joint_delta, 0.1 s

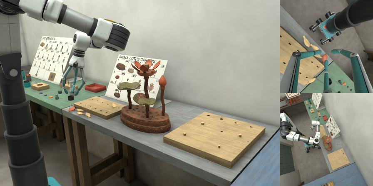R joints 61 29 -89 105 -102 80 141, 305 32 134, -25 14 -96, -38 89 23, 40, tips 0 -26 199, 23 13 200, -23 13 200. Torso joints 486. Base. Camera -303 -1208 543, 63 71 -31, 74 -68 -4

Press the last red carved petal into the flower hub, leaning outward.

R508414486484425549535499i500500500m499500500 T501
